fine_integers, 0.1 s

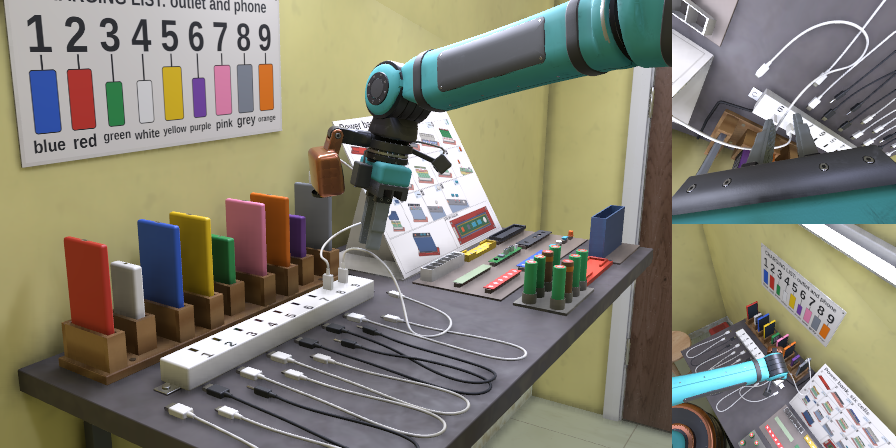R 681 -13 105, 10 18 -98, -88 48 0, 26. Base. Camera -55 753 384, 71 -67 -23, -69 -73 -1
68130,-1334,10527,-15089,25482,1529,2571,0,0,0

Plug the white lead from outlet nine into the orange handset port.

67341,-3058,10338,-11018,25473,2071,2571,-14,21,-1
